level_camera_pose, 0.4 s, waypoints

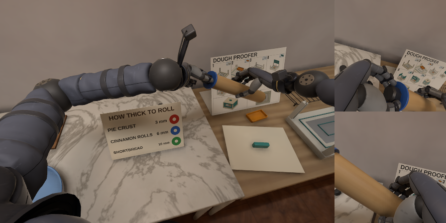R 264 421 466, -51 85 16, -11 -25 96, 41, tips 15 17 124, 21 74 125, 4 74 125, -12 75 121, -27 73 109. L 127 340 432, 85 49 20, 38 -30 -88, 28, tips 15 -25 124, 24 -67 125, 7 -69 126, -10 -40 66, -21 -39 59. Base. Camera 660, 0 77 64, 100 0 0
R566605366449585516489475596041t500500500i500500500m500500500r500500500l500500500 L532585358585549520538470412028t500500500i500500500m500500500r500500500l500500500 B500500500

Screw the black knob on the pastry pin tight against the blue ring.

R566605366449585516489475596027t502543484i499478494m501486495r501493498l500497501 L531585358585548520508525404009t501478493i498509497m499511495r500500497l501500496
